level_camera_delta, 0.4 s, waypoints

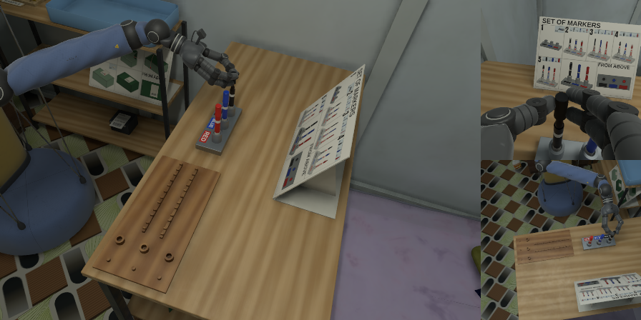R 30 698 961, 90 37 -23, -24 -1 -97, 12, tips 0 -17 176, 15 16 178, -15 18 178. Base. Camera 886, 6 76 65, 100 -8 0

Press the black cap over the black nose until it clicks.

R500520500500500500488t500519492i500483493m500482492 B500500500
